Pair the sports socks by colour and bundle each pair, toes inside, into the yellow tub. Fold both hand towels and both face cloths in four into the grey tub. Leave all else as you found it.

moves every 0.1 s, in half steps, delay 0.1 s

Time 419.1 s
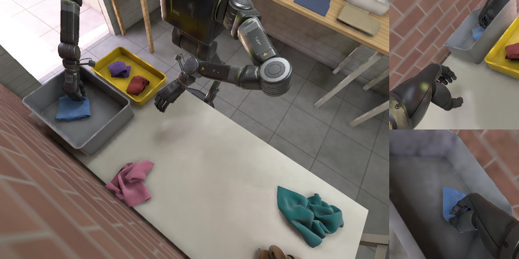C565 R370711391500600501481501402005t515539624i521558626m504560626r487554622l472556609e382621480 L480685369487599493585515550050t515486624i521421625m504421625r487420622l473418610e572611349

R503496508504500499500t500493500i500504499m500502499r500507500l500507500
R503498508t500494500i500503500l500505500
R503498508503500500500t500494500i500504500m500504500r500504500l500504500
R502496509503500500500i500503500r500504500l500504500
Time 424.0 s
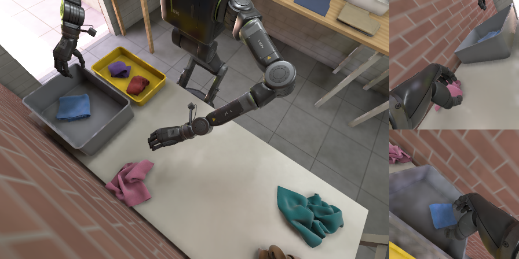C565 R380669397495599491454490412060t515509624i521584625m504584625r487585622l472586609e381603499 L476691321460591494590541513041t515481624i521425625m504424625r487423622l473421609e579615351

L489518447499510508500t500497500i500501500m500501500l500502500
L490520452498508507500t500501500m500502500r500502500
L486520457499508506500t500496500i500502500m500501500
L487520464499506506500t500500501i500501500m500501500l500501500
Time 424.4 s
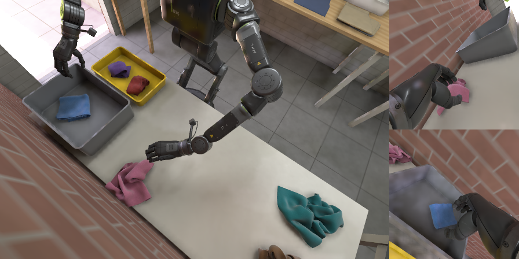C565 R380669397495599491454490412060t515509624i521584625m504584625r487585622l472586609e381603499 L473695310454589497589546505038t515479624i521426625m504426625r487425622l473423609e570621349

L486520470t500496500i500502500r500501500l500501500
L487522474500502503500t500501500i500500501l500501500
L487526480i500500501
L485530484i500499500
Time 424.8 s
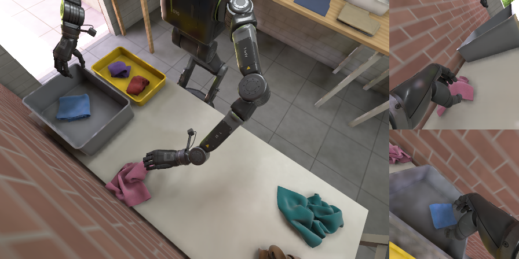C565 R380669397495599491454490412060t515509624i521584625m504584625r487585622l472586609e381603499 L470700304452588499588548503036t515478625i521427626m504427625r487427622l473424609e561627348

L483534488i500500499
L485538491
L488536494
L489530496
